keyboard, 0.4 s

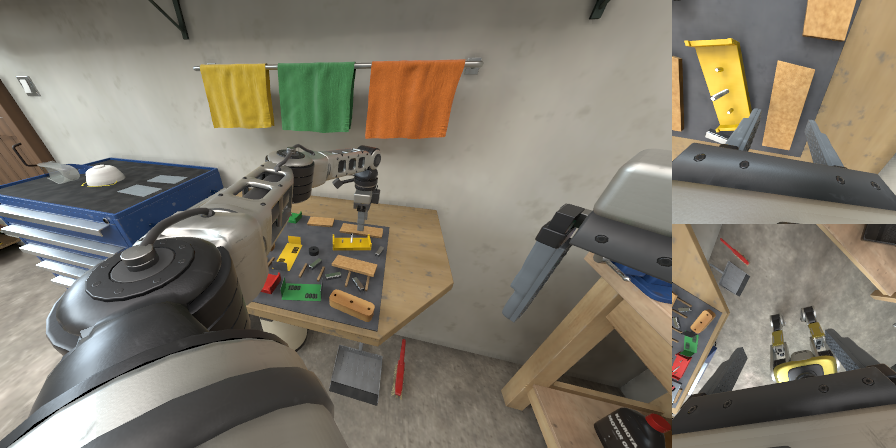R 181 151 68, 0 100 0, 56 0 -83, 110. L 87 388 626, 0 100 0, 26 0 96, 62. Base. Head 56 32. Camera 432, 0 54 84, 100 0 0

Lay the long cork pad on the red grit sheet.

L> f22 w1
